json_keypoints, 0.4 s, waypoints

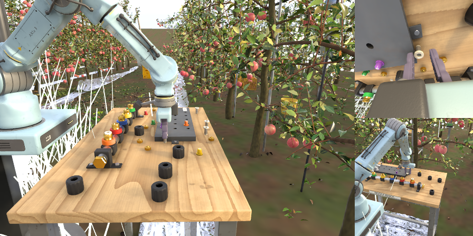R 606 -97 889, 0 0 -100, 0 -100 0, 30. Camera 638 -800 1155, 1 95 -30, 100 -1 0
{"arm": {"points": [606.3, -96.8, 1009.0, 606.6, -72.1, 888.9, 606.4, -122.2, 889.1]}}

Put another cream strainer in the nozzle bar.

{"arm": {"points": [606.3, -96.8, 1009.1, 606.5, -80.5, 889.1, 606.4, -113.6, 889.1]}}
